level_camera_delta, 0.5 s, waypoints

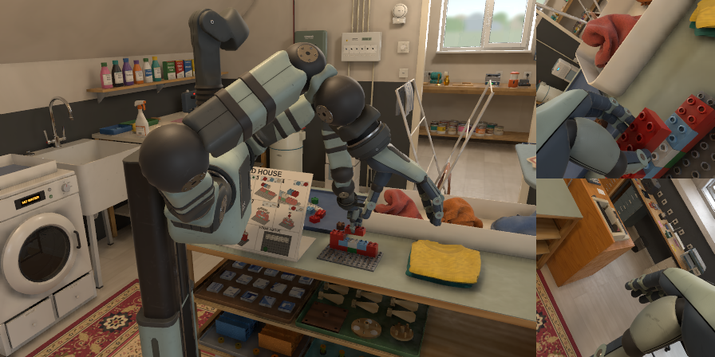R 196 260 598, 0 100 0, 99 0 -12, 81, tips 13 -10 103, 18 89 104, 3 90 105, -11 90 102. L 278 608 1290, 0 100 -1, -48 -1 -88, 27, tips 13 -19 104, 20 -58 105, 6 -58 105, -8 -36 46. Base. Camera 701, -1 31 95, 100 2 0

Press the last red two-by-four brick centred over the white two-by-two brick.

R500500500500500500500 L499505501502500502485t501483495i499509498m499508498r500500500 B500500500
